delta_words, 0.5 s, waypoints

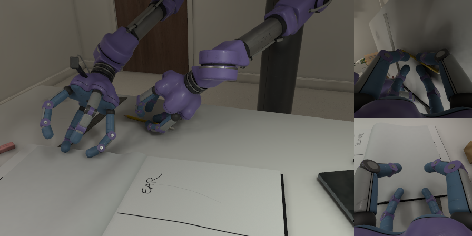R -259 375 623, -29 54 -79, -53 60 60, 79, tips 0 -50 179, 50 0 179, -1 49 179, -50 0 179. L -91 402 793, -66 65 39, 75 54 37, 29, tips 0 24 178, 24 0 179, 0 -24 179, -24 0 178. Camera 430, -2 46 89, 100 4 0

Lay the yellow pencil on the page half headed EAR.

R right 2 down 8 away 4 tipaway 0 open 15t500500500i500500500m497515503r494503501 L down 5 tipaway 0 close 19t500491501i490500500m500511500r509501501
